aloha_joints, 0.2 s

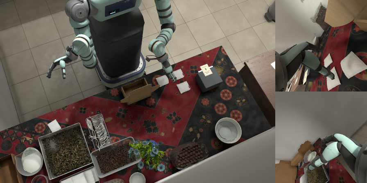R joints 46 9 24 143 66 141 -131, 405 -460 1074, 81 -55 -20, -58 -71 -40, 81, tips 13 -10 103, 18 89 104, 3 90 105. L joints 37 14 -27 115 21 -119 73, 539 136 833, 23 25 -94, -96 -7 -25, 81, tips 13 10 103, 18 -89 104, 3 -90 105. Torso joints 179. Base. Camera 1036 -356 2318, -30 17 -94, 41 91 4
[0.646, 0.245, -0.474, 2.010, 0.371, -2.084, 1.273, 1.00, 0.013, 0.010, 0.103, 0.018, -0.089, 0.104, 0.003, -0.090, 0.105, 0.806, 0.158, 0.415, 2.503, 1.151, 2.467, -2.293, 1.00, 0.013, -0.010, 0.103, 0.018, 0.089, 0.104, 0.003, 0.090, 0.105, 0.179, 0.000, 0.000, 0.000]

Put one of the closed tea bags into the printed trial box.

[0.691, 0.279, -0.472, 1.993, 0.592, -2.201, 1.359, 1.00, 0.013, 0.010, 0.103, 0.018, -0.089, 0.104, 0.003, -0.089, 0.105, 0.806, 0.158, 0.415, 2.503, 1.151, 2.467, -2.293, 1.00, 0.013, -0.010, 0.103, 0.018, 0.089, 0.104, 0.003, 0.090, 0.105, 0.179, 0.000, 0.000, 0.000]
